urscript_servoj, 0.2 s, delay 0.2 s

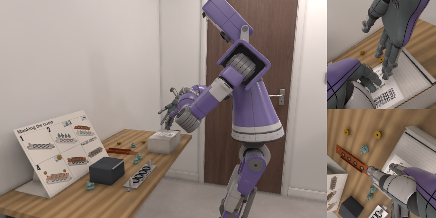R joints 35 51 -39 109 91 -49 118, 432 -71 230, 15 99 3, 26 -1 -96, 51, tips 69 87 87, 34 146 93, -2 160 92, -24 148 93. L joints 50 14 -73 113 13 -98 77, 360 -68 133, -6 -7 -100, -100 1 6, 83, tips 15 0 124, 21 -101 124, 4 -96 126, -12 -95 122. Torso joints 536. Base. Camera -21 1244 511, 33 -93 -19, -94 -33 -1
servoj([0.6085, 0.8901, -0.6860, 1.8973, 1.5857, -0.8567, 2.0571]) # right
rq_move(120) # right
set_thumb([0.069, 0.087, 0.087]) # right
set_index([0.034, 0.146, 0.093]) # right
set_middle([-0.002, 0.160, 0.092]) # right
set_ring([-0.024, 0.148, 0.093]) # right
servoj([0.8662, 0.2392, -1.2696, 1.9721, 0.2185, -1.7157, 1.3491]) # left
rq_move(33) # left
set_thumb([0.015, 0.000, 0.124]) # left
set_index([0.021, -0.101, 0.124]) # left
set_middle([0.004, -0.096, 0.126]) # left
set_ring([-0.012, -0.095, 0.122]) # left
set_torso([0.536])
set_base([0.000, 0.000, 0.0000])

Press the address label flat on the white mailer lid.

servoj([0.5921, 1.0179, -0.5582, 1.8042, 1.8396, -0.9666, 1.8593]) # right
rq_move(125) # right
set_thumb([0.069, 0.087, 0.086]) # right
set_middle([0.005, 0.158, 0.097]) # right
servoj([0.9079, 0.4542, -1.1441, 2.1479, 0.3805, -1.7288, 1.2806]) # left
rq_move(41) # left
set_index([0.021, -0.095, 0.125]) # left
set_middle([0.004, -0.095, 0.125]) # left
set_base([0.000, 0.000, 0.0001])
